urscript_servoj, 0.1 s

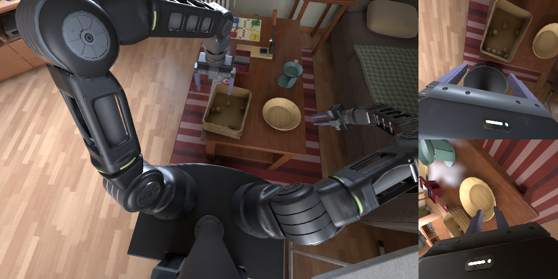R joints 54 57 17 68 4 49 -15, 540 -456 638, 31 44 -84, -49 -68 -54, 30. L joints -22 26 0 104 -21 61 34, 454 65 878, 0 0 -100, 0 -100 0, 110. Torso joints 452. Camera 1 8 1438, 39 6 -92, 17 -99 0
servoj([0.9385, 1.0022, 0.2976, 1.1781, 0.0667, 0.8519, -0.2582]) # right
rq_move(184) # right
servoj([-0.3898, 0.4451, -0.0023, 1.8186, -0.3650, 1.0584, 0.5992]) # left
rq_move(0) # left
set_torso([0.452])

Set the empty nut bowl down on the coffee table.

halt
